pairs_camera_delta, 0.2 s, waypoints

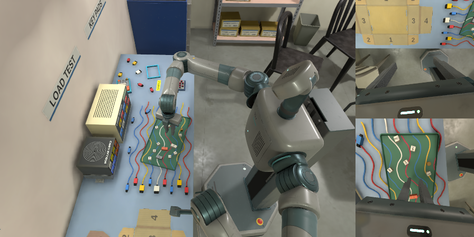R -44 74 1253, 1 58 82, 91 33 -25, 26. L 79 374 772, 1 58 81, -10 -81 58, 128. Base. Camera 1119, -1 -58 -81

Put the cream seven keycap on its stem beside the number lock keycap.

R: position x=-2 y=+56 z=-40 rotation rx=-0.6 ry=-6.1 rz=-8.5 | L: position x=+0 y=+0 z=+0 rotation rx=+0.1 ry=+0.0 rz=+0.0 | base forward=+0 left=+0 turn_left=+0.0
